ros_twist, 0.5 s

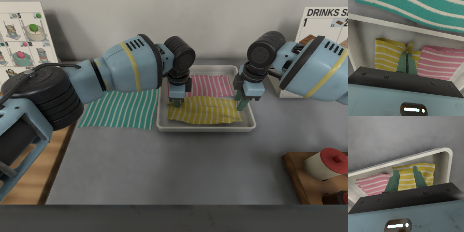R 564 -234 38, -1 0 -100, -100 4 1, 36. L 577 -11 19, 2 0 -100, 100 -5 2, 3. Base. Head 0 55. Camera 191 0 486, 57 0 -82, 0 -100 0

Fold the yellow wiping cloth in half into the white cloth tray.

right_twist: {linear: {x: 0.000, y: 0.000, z: 0.000}, angular: {x: 0.00, y: 0.00, z: 0.00}}
right_gripper: {position: 0.036}
left_twist: {linear: {x: -0.022, y: 0.001, z: 0.016}, angular: {x: 0.00, y: 0.00, z: 0.00}}
left_gripper: {position: 0.003}
cmd_vel: {linear: {x: 0.000, y: 0.000}, angular: {z: 0.000}}
head: {pan: 0.00, tilt: 0.00}
